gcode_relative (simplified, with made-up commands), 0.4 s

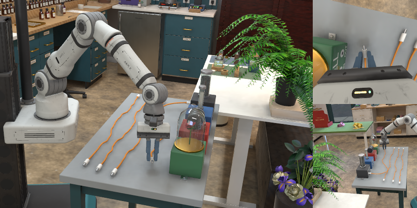R 461 -496 42, -2 -21 -98, -100 7 1, 14. Camera 290 -1605 687, 14 92 -37, 99 -13 6

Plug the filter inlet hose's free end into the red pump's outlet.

G91 G1 X8.7 Y41.7 Z9.3 A-0.4 B-0.3 C25.3 S0.0
